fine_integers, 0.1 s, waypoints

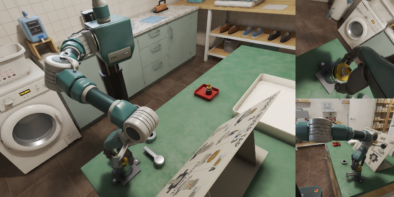R 590 -239 89, -2 2 -100, -84 -55 0, 58, tips 15 10 125, 24 83 126, 6 83 125, -10 41 66, -21 39 59. Camera 955 -288 602, -70 36 -62, 54 84 -12
58960,-23884,8944,-27507,14911,399,5751,1503,1038,12479,2390,8313,12574,647,8264,12539,-973,4055,6579,-2110,3896,5941

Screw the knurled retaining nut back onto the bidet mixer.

59003,-23936,8868,-30387,7696,454,5714,1562,990,12481,2390,8293,12573,648,8244,12537,-975,4062,6585,-2068,3870,5957
